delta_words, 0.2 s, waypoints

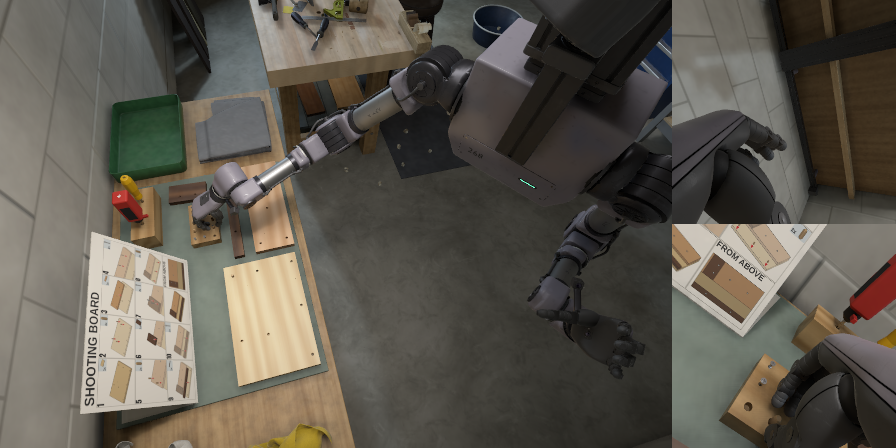R -371 1046 587, 0 100 0, -97 0 -26, 15, tips 15 32 124, 22 62 125, 5 62 125, -11 40 66, -27 37 60. L 400 581 151, -86 -50 -6, -46 73 51, 96, tips 15 12 123, 26 -106 124, 5 -106 125, -16 -106 122, -40 -102 103. Base. Camera 1109, 2 87 49, 100 -2 0

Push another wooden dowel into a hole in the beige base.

R down 7 open 1t500500500i500500500m500501500r500500500l500501499 L right 0 B500500500
